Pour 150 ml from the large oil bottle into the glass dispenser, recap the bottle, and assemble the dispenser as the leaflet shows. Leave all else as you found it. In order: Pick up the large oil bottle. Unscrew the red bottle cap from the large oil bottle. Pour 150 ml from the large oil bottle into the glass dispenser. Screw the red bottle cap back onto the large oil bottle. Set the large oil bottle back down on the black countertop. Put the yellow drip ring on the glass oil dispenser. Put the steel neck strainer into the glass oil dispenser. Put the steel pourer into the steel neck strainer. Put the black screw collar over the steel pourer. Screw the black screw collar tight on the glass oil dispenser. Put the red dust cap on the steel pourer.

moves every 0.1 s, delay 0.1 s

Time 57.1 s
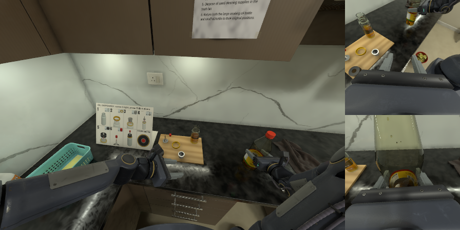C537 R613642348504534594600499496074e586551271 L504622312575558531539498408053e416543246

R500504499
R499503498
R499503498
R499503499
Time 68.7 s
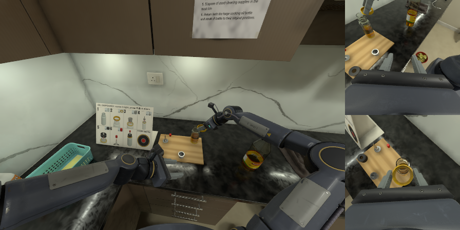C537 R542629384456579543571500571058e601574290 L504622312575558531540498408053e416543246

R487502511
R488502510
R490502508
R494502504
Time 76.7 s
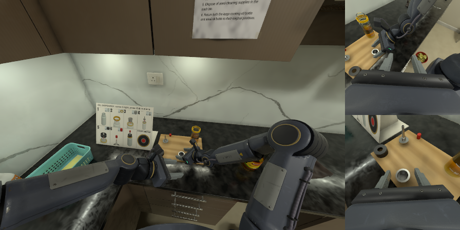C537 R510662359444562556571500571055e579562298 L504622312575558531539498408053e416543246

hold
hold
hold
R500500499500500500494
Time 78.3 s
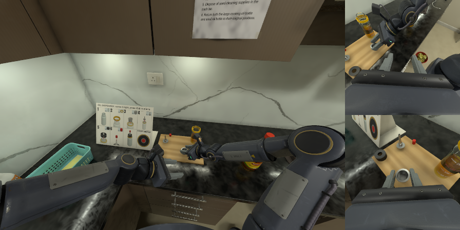C537 R517650362445562556571500570040e593563286 L504622312575558531539498408053e417543246

R529468510e545528474
R532465511
R534464513
R532466515
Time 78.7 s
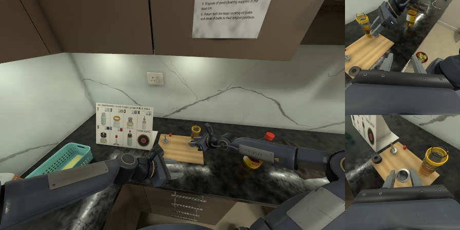C537 R532634367445562556571500570040e610574275 L504622312575558531539498408053e416543246

R529470518
R524476519
R519482519
R513488517
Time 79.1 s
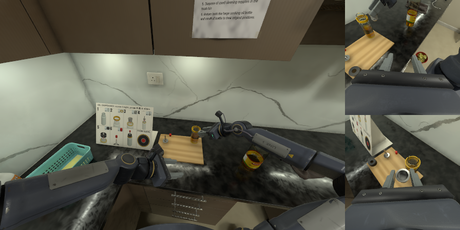C537 R543624374444562556571500571040e614581274 L504622312575558531539498408053e416543246

R508493514
R504497510
R501499506
R499499502
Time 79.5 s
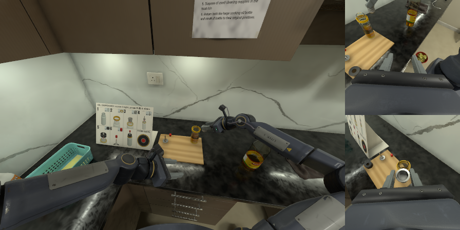C537 R546622380444562556571500571040e614583278 L504622312575558531540498408053e416543246

hold
hold
hold
hold
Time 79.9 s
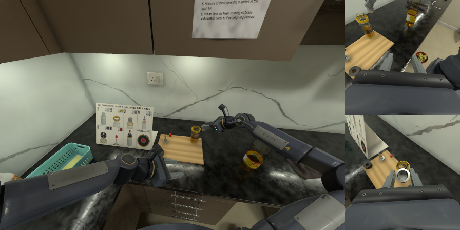C537 R546622381444562556571500570040e614583278 L504622312575558531539498408053e416543246

R497499501
R495499503
R491499507
R487500511
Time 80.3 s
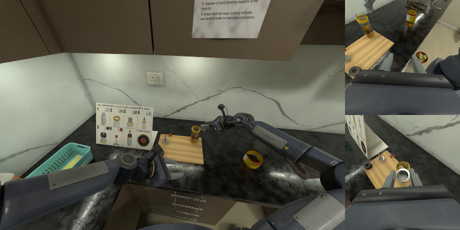C537 R544622383444562556571500571040e613583281 L504622312575558531540498408053e416543246

R484501514
R483502514
R485501512
R489501509
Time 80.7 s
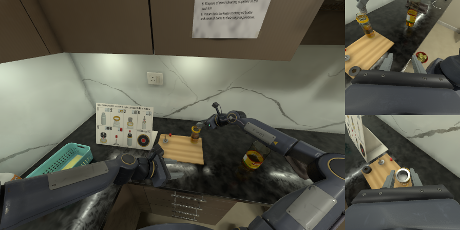C537 R538623388444562555571500571040e609583288 L504622312575558531540498408053e416543246

R494502505
R497501502
R499500500
hold
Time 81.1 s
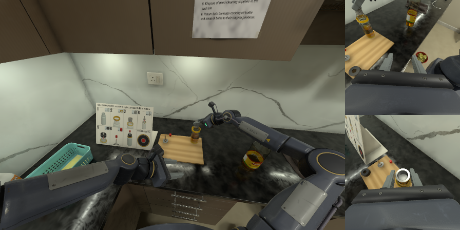C537 R536624391444562556571500571040e608584290 L504622312575558531540498408053e416543246

hold
hold
R499501498
R499503498500501500500
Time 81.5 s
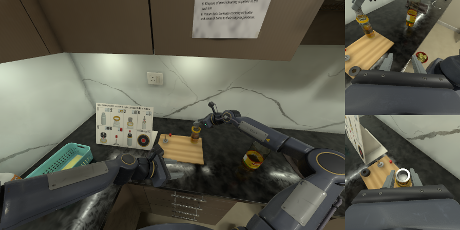C537 R536624391444562556571500570040e608584290 L504622312575558531539498408053e416543246

R500502499500503500500
R500501500500506500500
R499500499500508500500
R499500499501509500500e487476494
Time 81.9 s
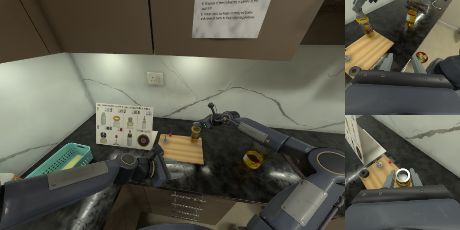C537 R536626391448562559575501566040e606580289 L504622312575558531539498408053e416543246

R500500499501510500500
R500500499500510500500
R500501499499510500500
R500500500500509499500
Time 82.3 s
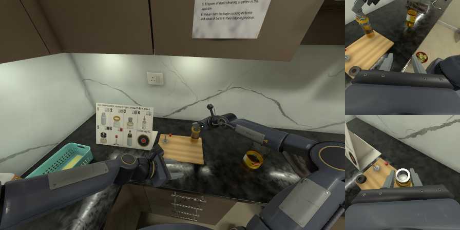C537 R536626391458562567585501552040e599569287 L504622312575558531540498408053e416543246

R500501499500507499500
R501501499500505500500
R500503499500503500500
R500504499
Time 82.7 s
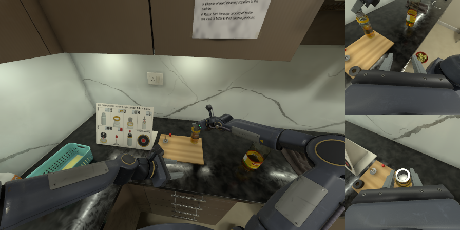C537 R537627391464562570589500545040e594564286 L504622312575558531539498408053e416543246

R499504499
R500504499
R500504499
R500504499
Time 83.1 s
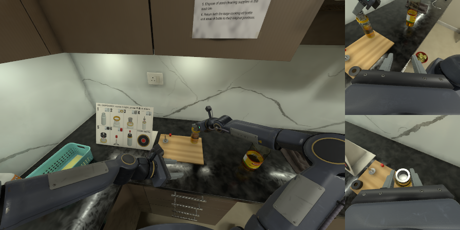C537 R537629391465562570589500545040e593564287 L504622312575558531539498408053e416543246

R499504499
R499504498
R500504498
R500505499
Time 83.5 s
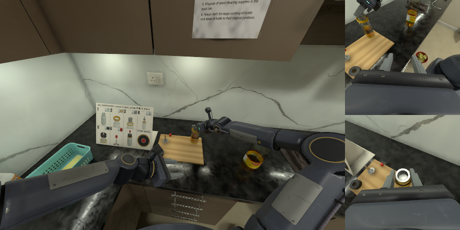C537 R536631391465562570589500545040e593564287 L504622312575558531539498408053e416543246

R500499499500500500500
hold
hold
hold
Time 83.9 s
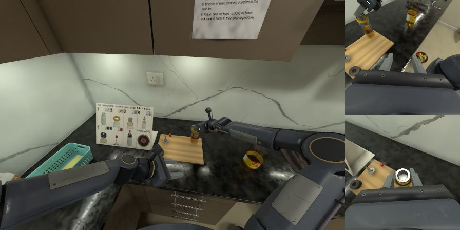C537 R537631391464561570589500545040e593564287 L504622312575558531540498408053e416543246

hold
hold
R500499499500500500522
hold
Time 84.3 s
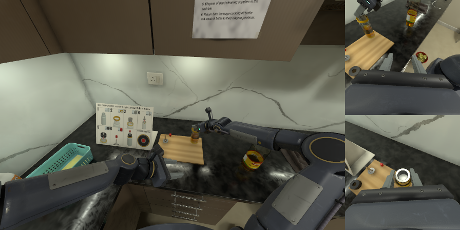C537 R537631391464561570589500545040e593564287 L504622312575558531539498408053e416543246

hold
hold
hold
hold
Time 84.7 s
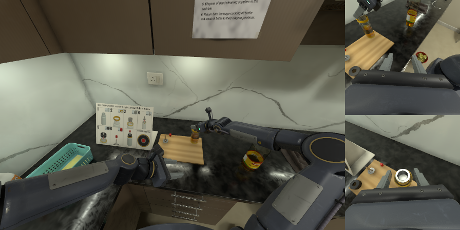C537 R537631391464561570589500545062e593564287 L504622312575558531539498408053e416543246

hold
hold
R500498496
R502496493
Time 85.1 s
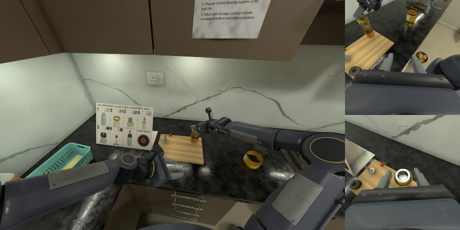C537 R537631391464561570589500545062e593564287 L504622312575558531539498408053e416543246

R503493490
R504491486500500500486
R498487483500498500500
R491484481500497500500
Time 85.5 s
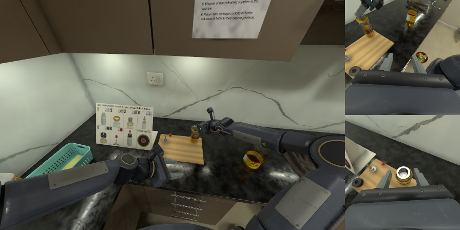C537 R538628386464561570589500545062e595562281 L504622312575558531539498408053e416543246

R481485482501496501500
R471488486502494501500
R462495491502492501500
R456504496501491501500
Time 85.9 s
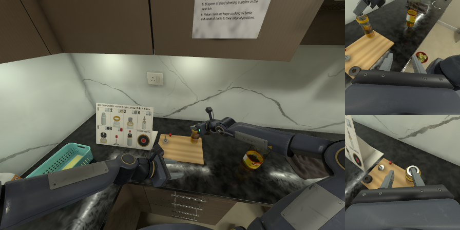C537 R528622380458560569585500552048e592559280 L504622312575558531539498408053e416543246

R456516501501491502500
R457524504502491502500
R459532506502490502500
R460536508502490502500
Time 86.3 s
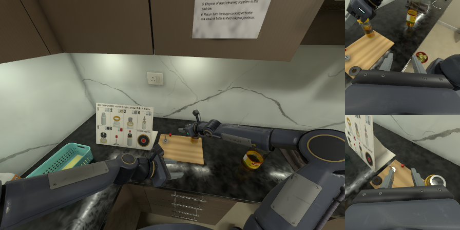C537 R509631381448557563577501564048e586564294 L504622312575558531540498408053e416543246

R463537509502492501500
R466533508502493501500
R471528505502493501500
R480522504501495501500
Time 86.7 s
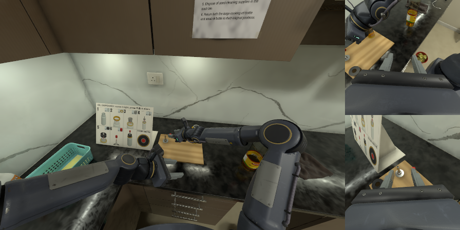C537 R492648385438554557567500574048e574570308 L504622312575558531540498408053e417543246

R486514503501497501500
R492508502501498501500
R496503500
Re504505502
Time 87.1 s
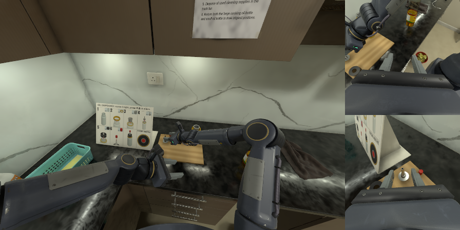C537 R488652387435553555565500576048e571573312 L504622312575558531540498408053e417543246

hold
hold
hold
R499502500
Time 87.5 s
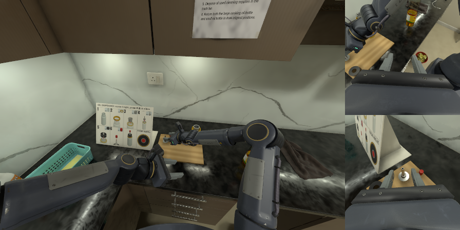C537 R487652387435553555565500576048e572574312 L504622312575558531539498408053e416543246

R497505502
R495508503
R495512504
R494515505
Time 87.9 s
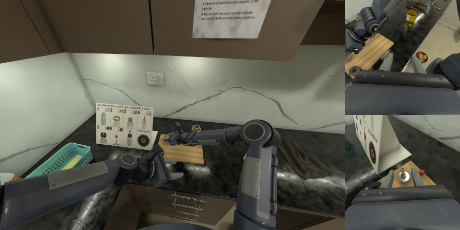C537 R486655388435553555565500576048e569576315 L504622312575558531540498408053e416543246

R494516505
R496514503
R498510501
R499506500500500499500
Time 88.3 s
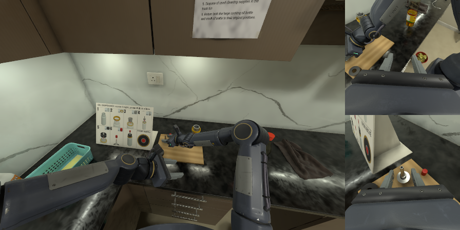C537 R484662390435553555565500576048e564579318 L504622312575558531540498408053e417543246

R500503500
R500501499
hold
hold
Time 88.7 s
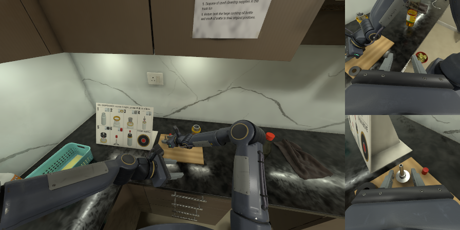C537 R484664390436554555565500576048e564579319 L504622312575558531539498408053e416543246

R500499499501500500466
hold
hold
hold
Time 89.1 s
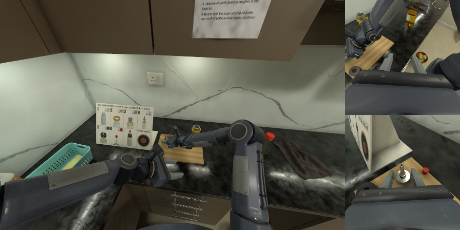C537 R484664390436553555565499576039e563579319 L504622312575558531539498408053e417543246

hold
hold
hold
hold
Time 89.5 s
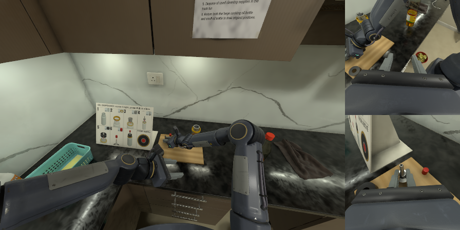C537 R484664390436553555565499576018e563579319 L504622312575558531539498408053e416543246

R500496499
R501491499
R506485496
R512479493500501500500
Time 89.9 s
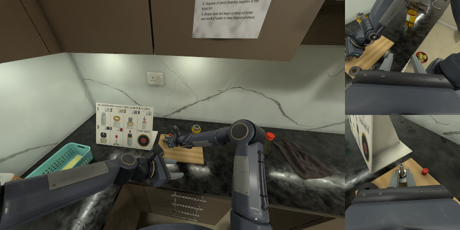C537 R484661390436553555565499576018e565577317 L504622312575558531539498408053e417543246

R520473488
R527471484500502501500
R534470482500503501500
R535469480500503500500
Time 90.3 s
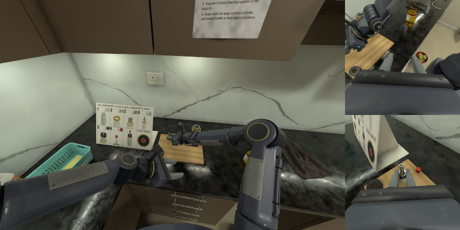C537 R494650385437553557567500574018e577569306 L504622312575558531539498408053e416543246

R537469480500503500500
R538469480500503500500e558514465
R538469480500503500500e554516463
R537469480500502500500e545514461
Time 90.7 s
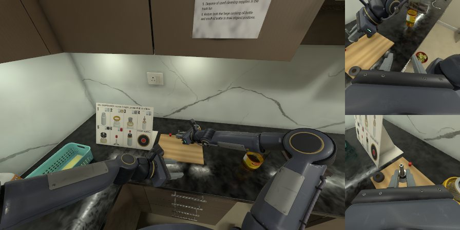C537 R513635375441553560571500570018e599572290 L504622312575558531539498408053e416543246

R538472484500502500500e537515463
R538476490500503501500e532518467
R540482500500503501500
R543488509500503500500
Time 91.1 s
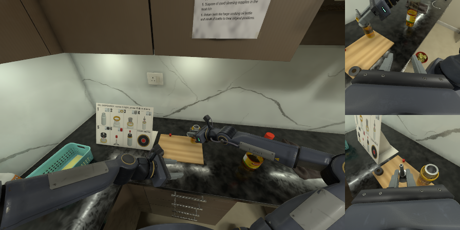C537 R527625371443553563574500567018e613579276 L504622312575558531539498408053e416543246

R540494515500503500500
R535497517500503500500
R525499513
R515499507
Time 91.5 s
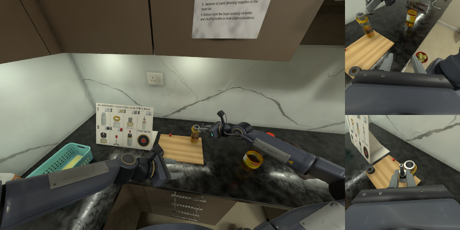C537 R544623377445554564576500565018e619589274 L504622312575558531539498408053e416543246

R506499503501501500500
R501499500
hold
hold
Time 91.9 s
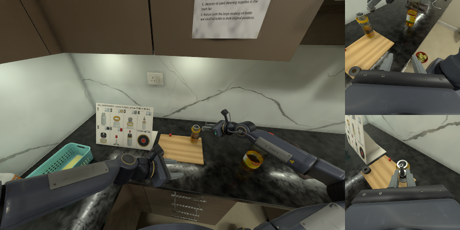C537 R547623378446553565577500564018e620590273 L504622312575558531539498408053e416543246

hold
hold
R498499499
hold
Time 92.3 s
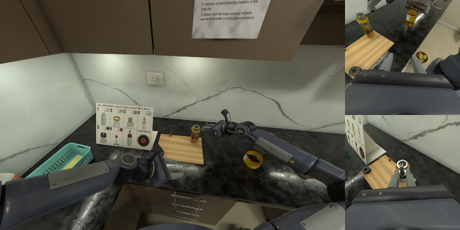C537 R547623378446553565577500564018e619590273 L504622312575558531539498408053e416543246

hold
hold
R497499501
R495499504
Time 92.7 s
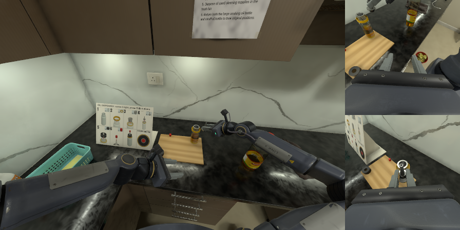C537 R546623378446553565577500564018e619590274 L504622312575558531539498408053e416543246

R491499509
R488500513
R485501516
R484501517
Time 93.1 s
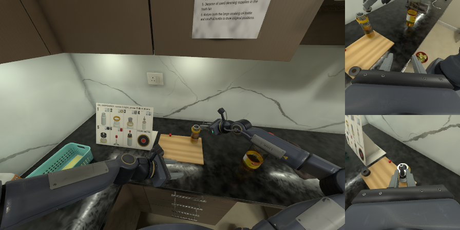C537 R542624383446553565577500564018e616589281 L504622312575558531540498408053e416543246

R485502515
R489502511
R494501506
R497501502
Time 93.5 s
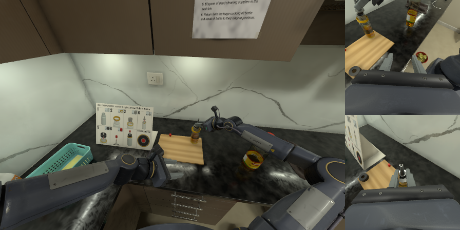C537 R537625390446553565577500564018e613589287 L504622312575558531540498408053e416543246

hold
hold
hold
R499500499
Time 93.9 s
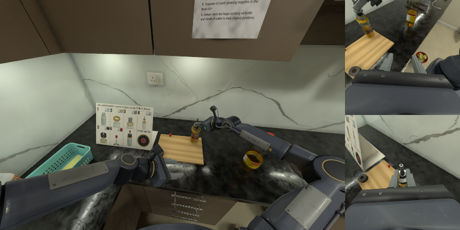C537 R537625390446553565577500564018e613589288 L504622312575558531539498408053e416543246

R499503499
R499504499
R500504499
R500504499
